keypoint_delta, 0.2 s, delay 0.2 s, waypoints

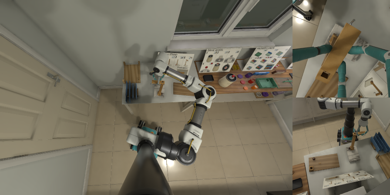R 109 828 489, 0 100 -1, 8 1 100, 29, tips 0 -26 199, 16 10 198, -15 10 198. Base. Camera 1138, 0 93 36, 100 0 0

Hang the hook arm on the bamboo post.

R505502507492500519504500485t500511497i502492499m498493499 B500500500
